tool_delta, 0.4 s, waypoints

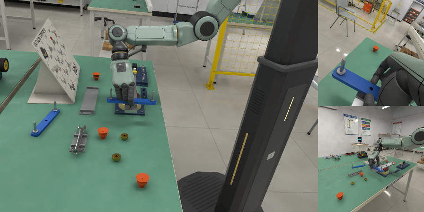R -49 526 958, 20 98 0, 10 -2 -99, 13, tips 23 33 129, 23 77 131, 8 54 76, -14 52 68. Base. Camera 1432, 6 48 87, 99 -11 0

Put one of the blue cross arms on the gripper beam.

R498500505499499501487t501513494i503485493m500500500r500500500 B500500501
